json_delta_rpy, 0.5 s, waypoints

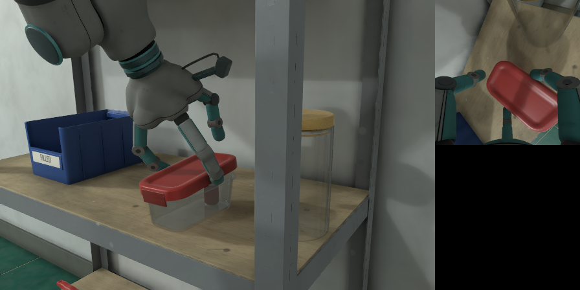R 673 176 96, 52 -9 -85, -85 1 -52, 107, tips 0 -62 179, 56 32 179, -56 31 179. Camera 184 -218 265, 79 57 -23, 58 -81 -2

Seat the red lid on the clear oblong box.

{"arm": {"position": {"x": 5.6, "y": -5.3, "z": -4.6}, "rotation": {"roll": 0.4, "pitch": -0.1, "yaw": 0.4}, "grip": 0.50, "thumb": {"thumb_x": 0.0, "thumb_y": -0.1, "thumb_z": -0.1}, "index": {"index_x": -20.0, "index_y": -2.9, "index_z": -3.0}, "middle": {"middle_x": 22.1, "middle_y": -3.0, "middle_z": -3.0}}}
